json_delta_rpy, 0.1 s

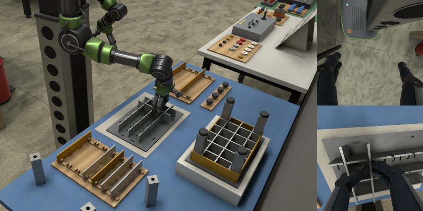R 431 -132 48, -5 -14 -99, -19 -97 15, 0, tips 0 -7 145, 12 8 146, -12 8 146. L -49 224 78, -10 0 -99, -99 5 10, 126, tips 0 75 145, 12 -74 147, -12 -74 147. Base. Camera 727 -1098 822, -24 77 -60, 93 36 9

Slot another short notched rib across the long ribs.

{}
